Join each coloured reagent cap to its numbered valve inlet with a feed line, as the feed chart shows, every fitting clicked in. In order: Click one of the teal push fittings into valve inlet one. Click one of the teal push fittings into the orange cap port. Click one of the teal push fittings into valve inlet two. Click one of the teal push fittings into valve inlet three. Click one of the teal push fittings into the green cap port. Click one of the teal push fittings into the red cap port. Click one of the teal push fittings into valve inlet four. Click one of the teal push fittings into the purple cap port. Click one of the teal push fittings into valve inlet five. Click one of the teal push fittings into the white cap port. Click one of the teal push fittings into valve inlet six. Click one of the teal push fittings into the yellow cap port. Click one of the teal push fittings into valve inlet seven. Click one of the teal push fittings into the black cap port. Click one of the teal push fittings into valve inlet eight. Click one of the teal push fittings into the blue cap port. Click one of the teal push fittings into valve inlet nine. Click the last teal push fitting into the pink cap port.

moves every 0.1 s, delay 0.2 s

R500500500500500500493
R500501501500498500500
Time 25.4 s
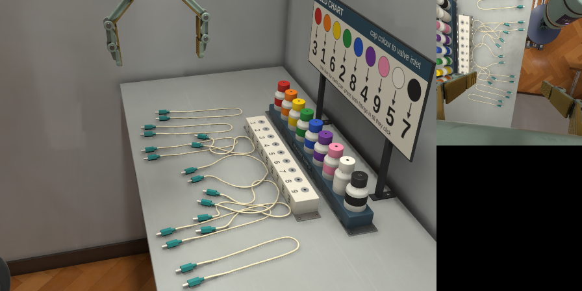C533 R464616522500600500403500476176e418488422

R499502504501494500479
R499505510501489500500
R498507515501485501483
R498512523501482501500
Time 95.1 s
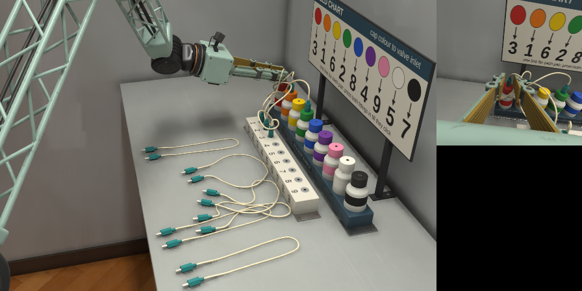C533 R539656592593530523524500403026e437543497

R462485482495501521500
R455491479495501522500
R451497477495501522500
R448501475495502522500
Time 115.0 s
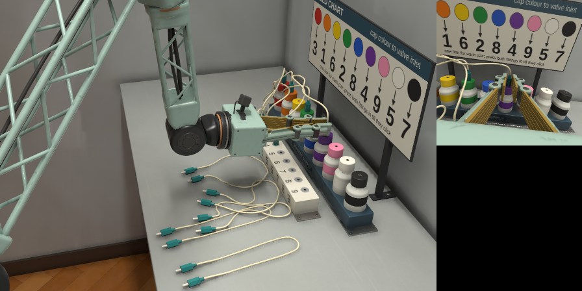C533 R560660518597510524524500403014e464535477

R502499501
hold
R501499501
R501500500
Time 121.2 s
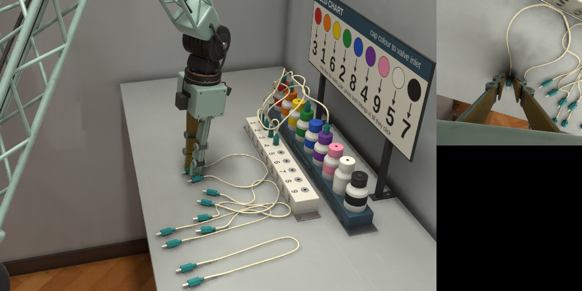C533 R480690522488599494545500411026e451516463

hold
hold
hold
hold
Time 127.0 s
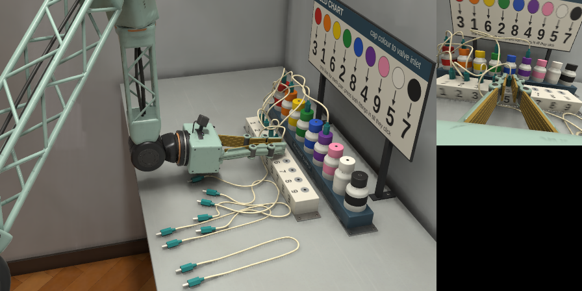C533 R534679527596513524524500403014e449550498

hold
R500501500500500501512
hold
hold
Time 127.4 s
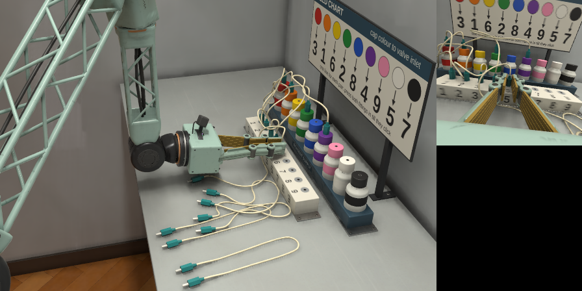C533 R534679527596513524524500403014e449551499

hold
R497497499
R492493498499501502500
R489488497498501506500
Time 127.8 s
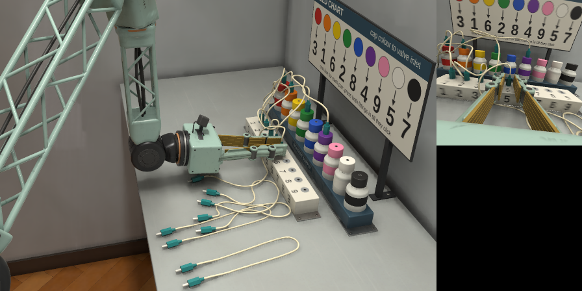C533 R534680527596513524524500403027e449551499

R490483497496501511500
R491480497494501516500
R488480498492501518500
R485482497492501519500
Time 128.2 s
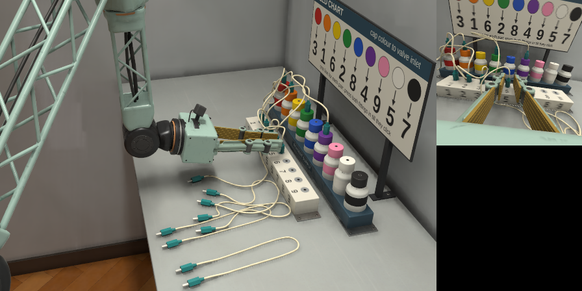C533 R530674526595523522523499403027e444541493

R483484496491500519500
R481486494491499519500
R479488494491498519500
R478491495491497519500
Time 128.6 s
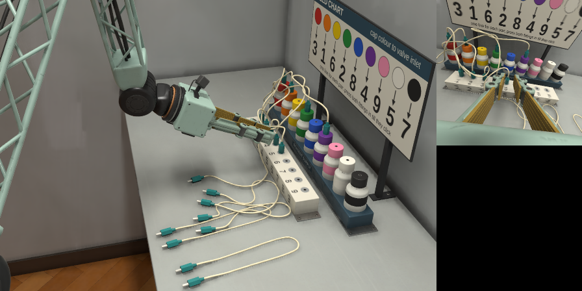C533 R524667525587547517523492403027e436519474

R477493494490496519500
R476495494490496518500
R477497494491496517500
R478499495492495517500
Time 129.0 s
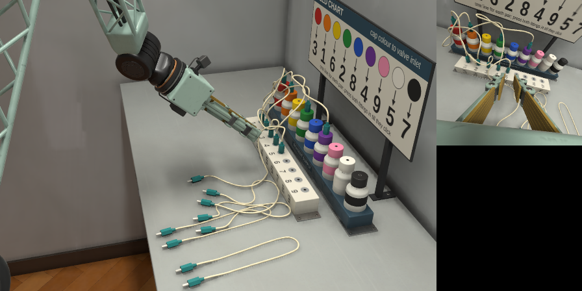C533 R515664522572568513530486406027e431506457

R480500495493495516500
R480502494493495516500
R481504495494495515500
R482505494494495515500
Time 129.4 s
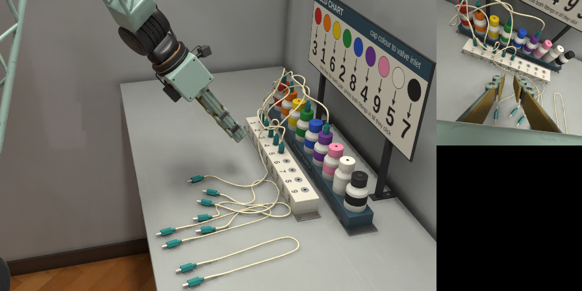C533 R505663520556582509540483410027e429500447

R482506494494495516500
R483507494493494517500
R482508495493494517500
R483509495494494518500
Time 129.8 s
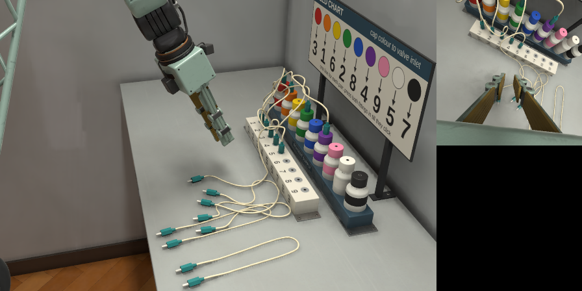C533 R498664518538592505550484415027e430499443

R483511495494494519500
R485512494494494519500
R486514496493494519500
R489514496494495519500
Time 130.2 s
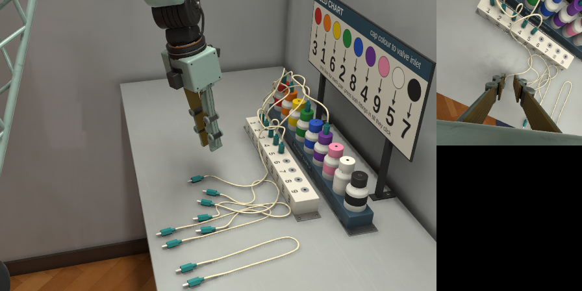C533 R491667517516599500560490421027e435500444

R491515497494496517500
R494514497496498513500
R496513498498499508500
hold
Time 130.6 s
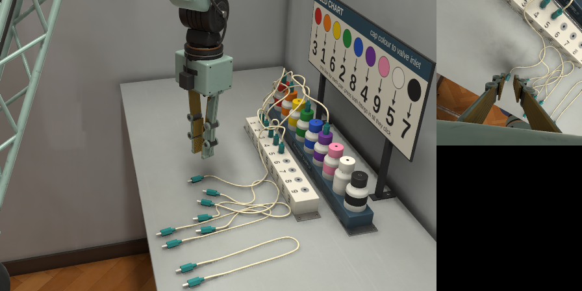C533 R487672516495600492567498426027e444506450

R499503499
hold
hold
hold
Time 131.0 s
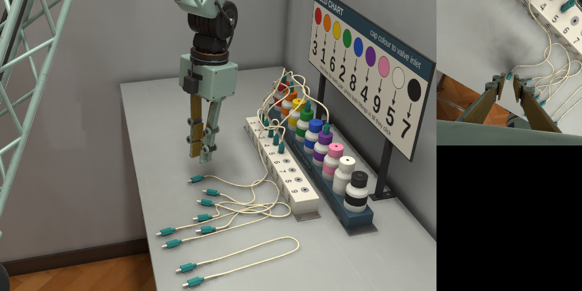C533 R486675515490599491568500426027e448509452

R500501500499503500500
R500503499499507500500
R499508498500511500500
R498514496500514500500
R498519496500514500500
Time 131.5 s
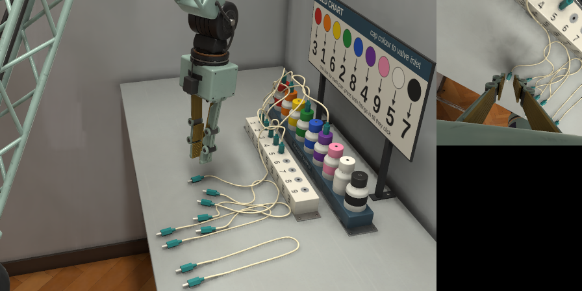C533 R486676515489599491564500423027e448509453

R498521495500513500500
R499520496501509500500
R499519498501505500500
R499516499500502500500
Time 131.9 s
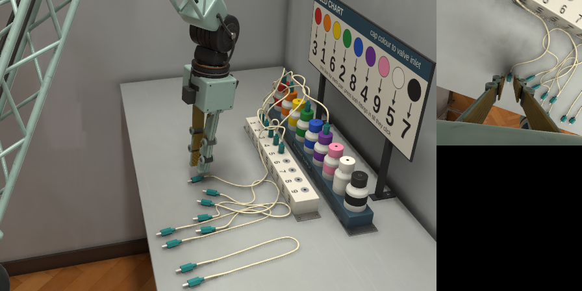C533 R485683514488599493548499413027e451511454

R500514500
R500508500
R500503500
hold
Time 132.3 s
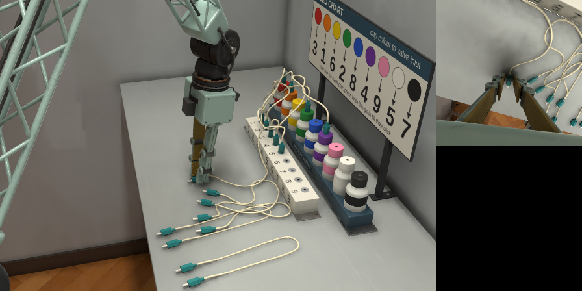C533 R485690513487599493544500410027e453514457

R500501500500500500490
R500501500500500500490
R500501500500500500490
R500501500500500500490
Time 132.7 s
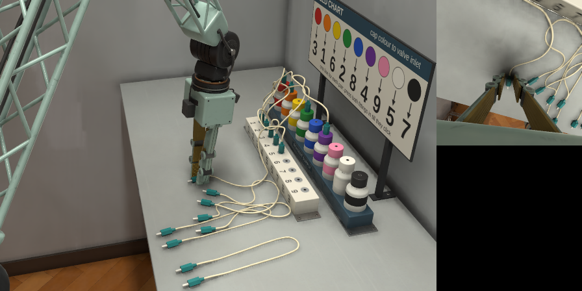C533 R485690513488599494544500410026e453514457

R500500500500500500484
hold
hold
hold
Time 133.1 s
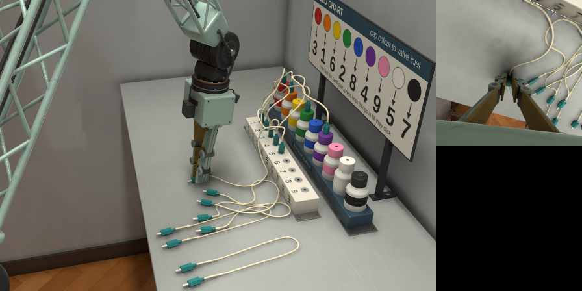C533 R485690513488599494544500410015e453514457

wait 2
R501489500500500499500
R502477500501500497500
R505468498502501491500
R509467497503502485500
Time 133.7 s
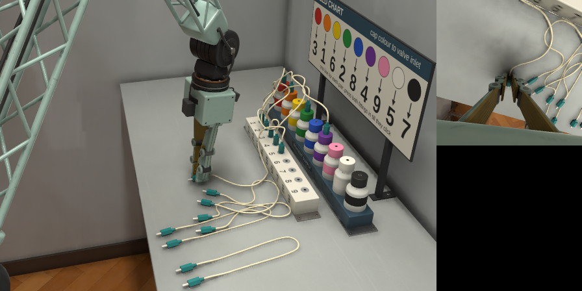C533 R485688513488599494544500410014e453514457

R515467495504503481500
R521467493504503480500
R526469491504503480500
R530470490504503479500
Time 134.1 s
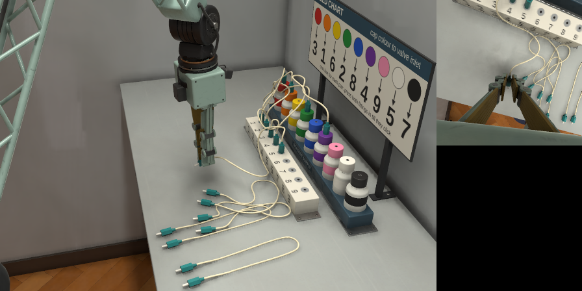C533 R490674511508600500541497409014e442503446

R532473491504503480500
R532476491504503481500
R532479490503503483500
R532480490504503483500
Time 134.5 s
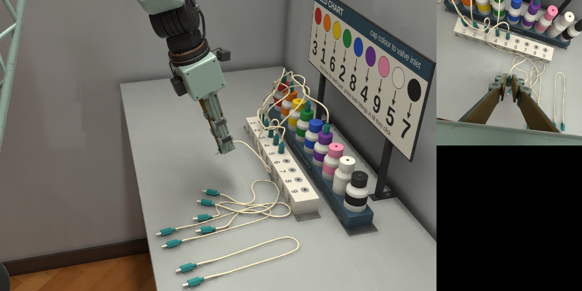C533 R502662508533594506536493407014e434496435

R532482490504503484500
R532483490504503484500
R533484490504503484500
R533486490504502484500
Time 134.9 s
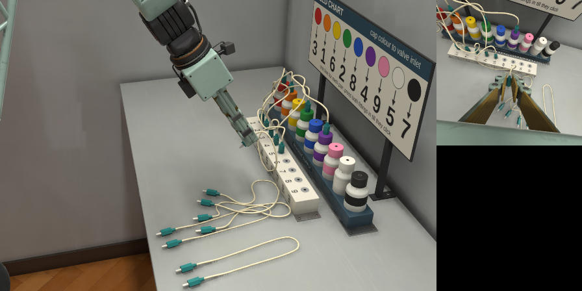C533 R515655503551585510531492405014e431493430

R533487490505502485500
R534488490505502485500
R535490490505502484500
R537491489505502483500
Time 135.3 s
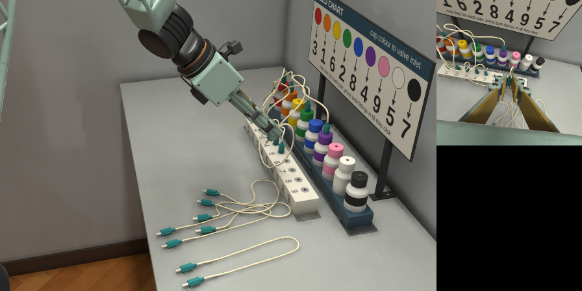C533 R529649499567573514527494404014e432493428

R538491488506501482500
R540494488507501480500
R540497488507500479500
R538500490507500478500
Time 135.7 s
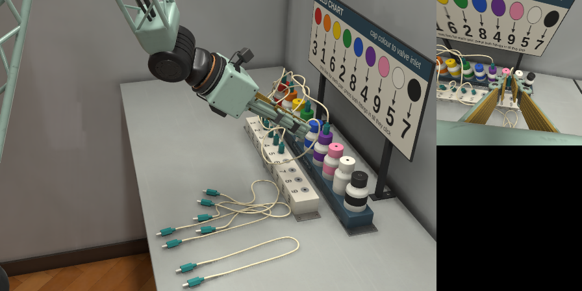C533 R544645495581556517524496403014e438495431

R535502490507500478500
R530507492507500479500
R527511493506500480500
R521516495504500484500
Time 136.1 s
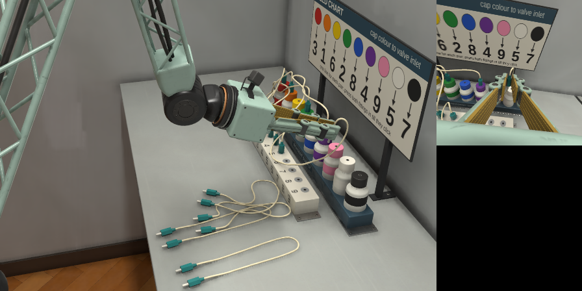C533 R559645490592531522524499403014e453505441

R515521497
R508518498
R504510499
hold
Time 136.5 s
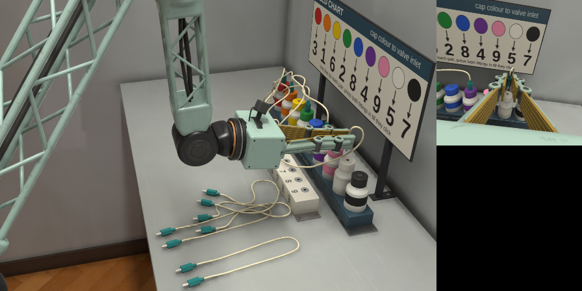C533 R567651489596514524524500403014e471521454

hold
hold
R500506500
R500511500
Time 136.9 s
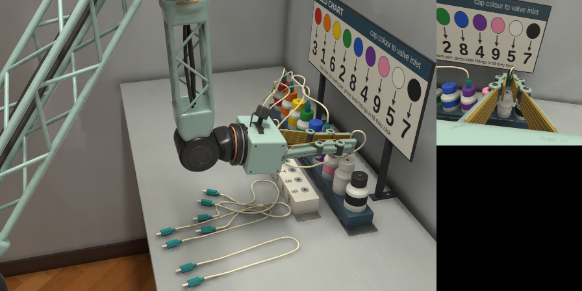C533 R567653488596514523524500403014e474524456

R501513500
R500511499
R500510500
R500511499
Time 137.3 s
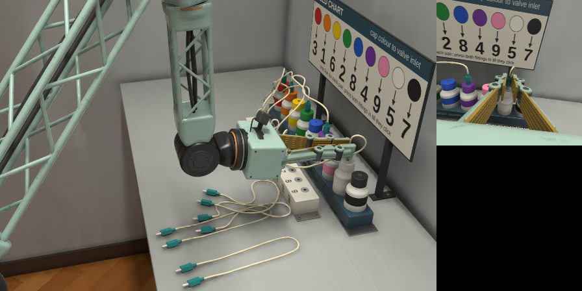C533 R567656488596514524524500403014e476527458

R499512499
R499512499
R499512500
R499507499
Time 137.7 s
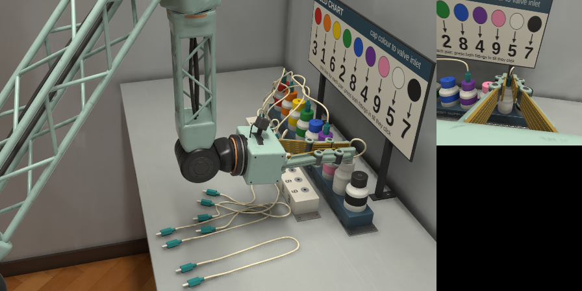C533 R567659488596512524524500403014e478531460

R500503499
R500499499
hold
R499499499
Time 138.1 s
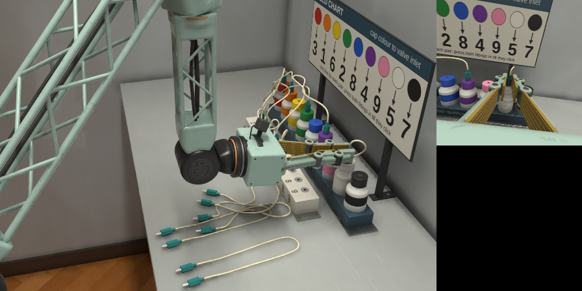C533 R568659489596513524524500403014e479532461

R499500499
R499501499
hold
hold
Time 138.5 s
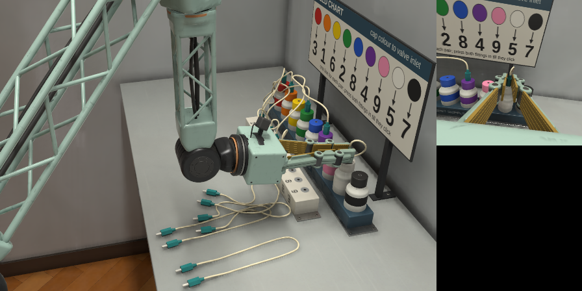C533 R568659489596514524524500403014e478530460

R499501499500500500512
hold
hold
hold
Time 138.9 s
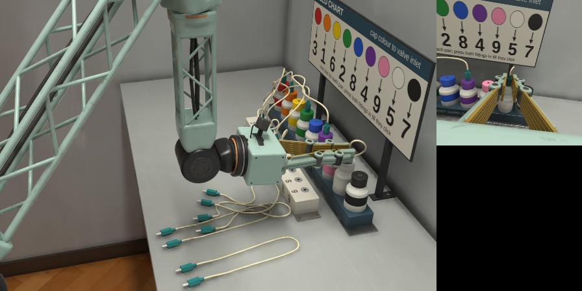C533 R568660488596513524524500403017e478531460

R497498500499501502500
R492494499499501503500
R488488498499503507500
R489485497498505511500
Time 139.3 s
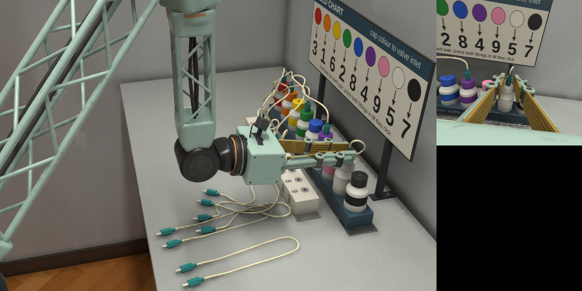C533 R567659488596514523523500403027e478530460

R488482497497506515500
R485484499496507518500
R479486499497508520500
R474489499498508521500
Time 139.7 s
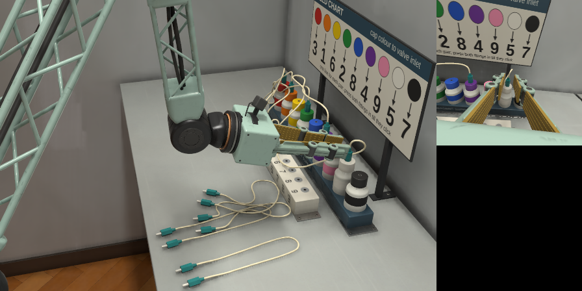C533 R562653487594529516517500401027e465517453

R471493499498507520500
R469495500499507520500
R468498500499507519500
R469500500500506518500
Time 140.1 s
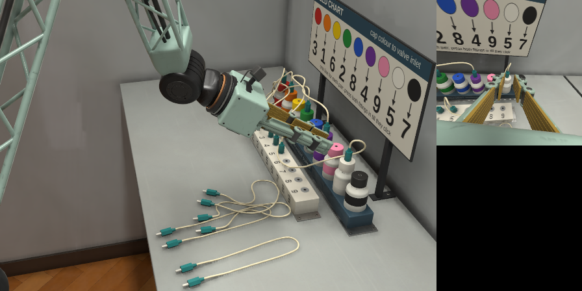C533 R551649487585552506507500400027e447502439

R468502500500506518500
R468505499500506518500
R467506499500507518500
R466509498501507518500
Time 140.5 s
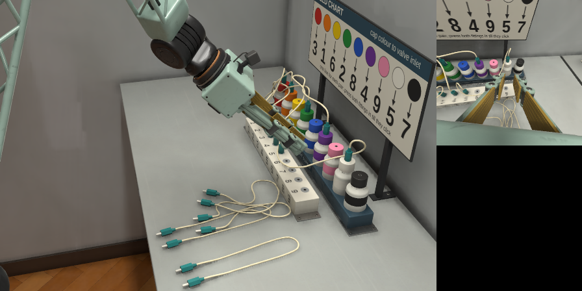C533 R538649487571571499498500400027e437495431

R464510498501507518500
R463512498502507519500
R463515499502507520500
R463517498502507520500
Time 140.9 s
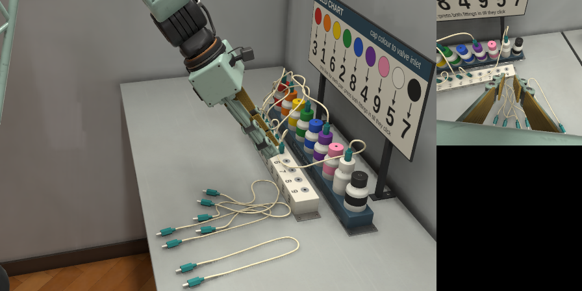C533 R523652487553585494489501401027e433493427

R464518498503507520500
R466519498504508520500
R469520497504508521500
R472522497504507521500
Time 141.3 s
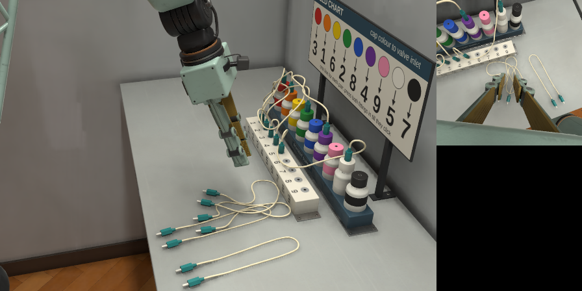C533 R508658487530595494479501402027e434493426

R475522497505507520500
R478522498506507519500
R482521498506507519500
R488521498505505516500
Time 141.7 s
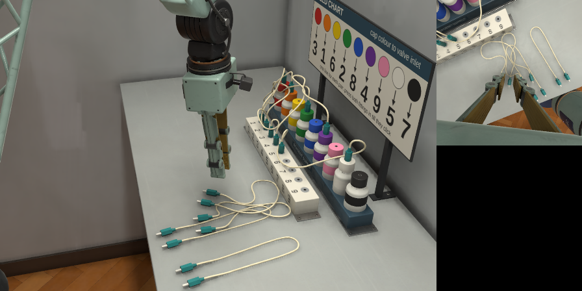C533 R497666487505600499469501405027e440494427

R492519498503504510500
R495514498501502506500
R498507498
R500502498
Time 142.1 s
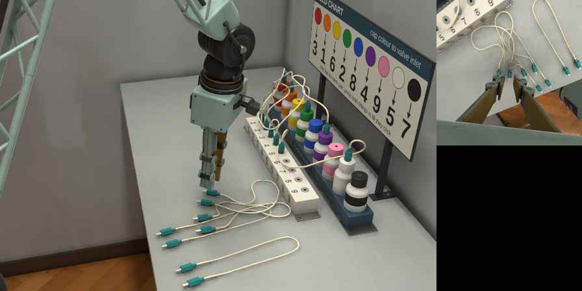C533 R492674487489599505462500407027e449498429

hold
hold
hold
R500501500
R500506500500498500500
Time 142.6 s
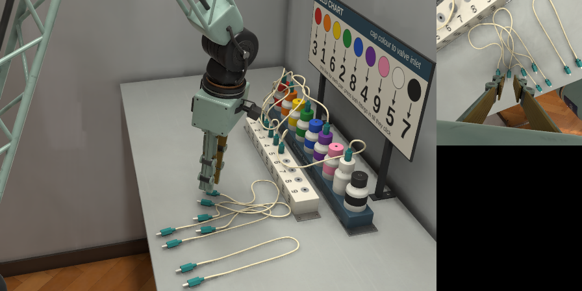C533 R492675486487599505462499407027e451499430

R500513500500496500500
R500522500500494500500
R500526501501494500500
R500524500
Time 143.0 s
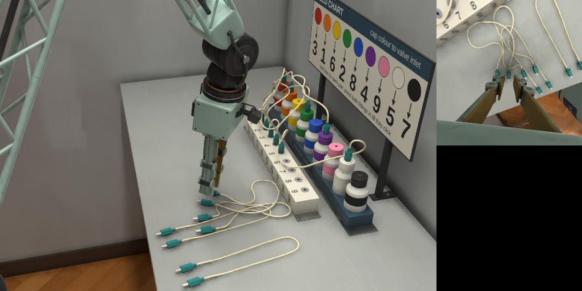C533 R492679486486599504466499406027e453500431

R501519500500498499500
R500514500
R500512501
R500506500
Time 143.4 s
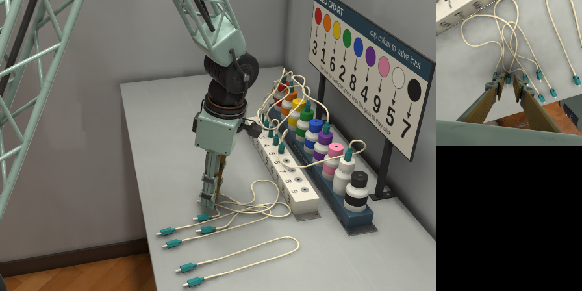C533 R492688486486599504471499404027e458505437

hold
R500501500500500500474
hold
hold
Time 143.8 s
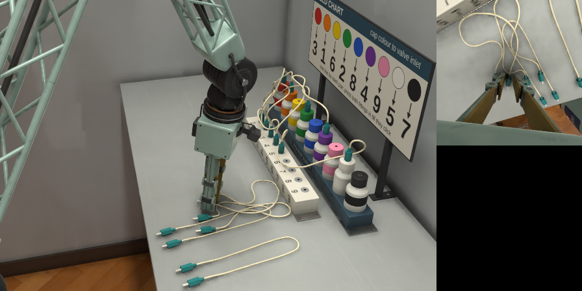C533 R492690486487599504471500404027e459506438

hold
hold
hold
hold
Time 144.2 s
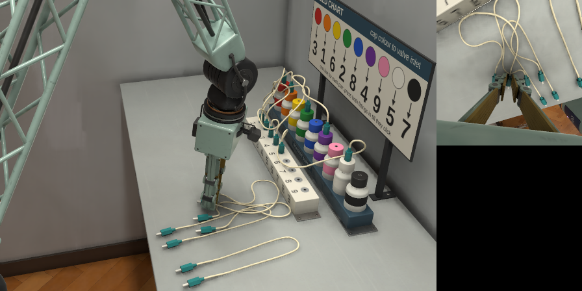C533 R492690486487599504471500404014e459506439

hold
R500491500500500499500
R501482500500499497500
R502476501498497492500
R505478502496496487500
R507480505494495483500
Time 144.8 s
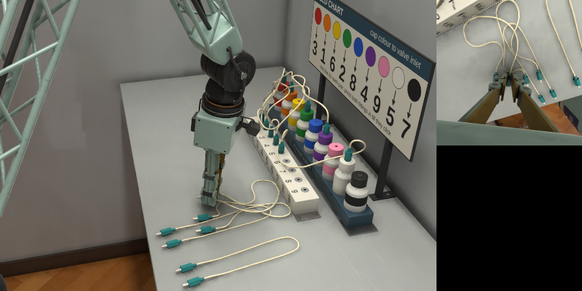C533 R493685486489599504472501404014e457504436

R510481507494494481500
R512482509495493481500
R514483510496494481500
R516484512497494481500
